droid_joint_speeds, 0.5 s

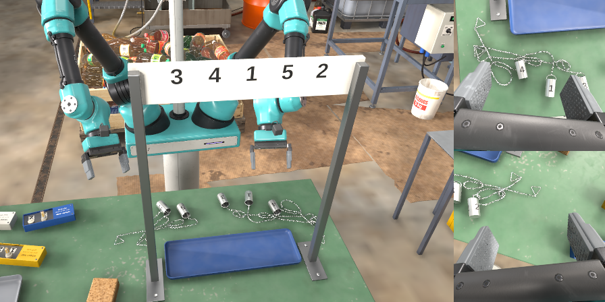R joints 8 15 118 97 1 40, 567 -281 145, 73 16 -67, 37 -91 19, 94. L joints -2 24 107 125 -14 26, 636 191 157, 65 -9 -75, -27 -96 -12, 94. Camera 1525 -184 910, -78 21 -60, 23 97 4

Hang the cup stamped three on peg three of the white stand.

[-0.36, 0.45, -0.39, 0.29, -0.43, 0.38, 0.00, 0.05, 0.14, -0.28, 0.30, -0.33, 0.15, 0.00]
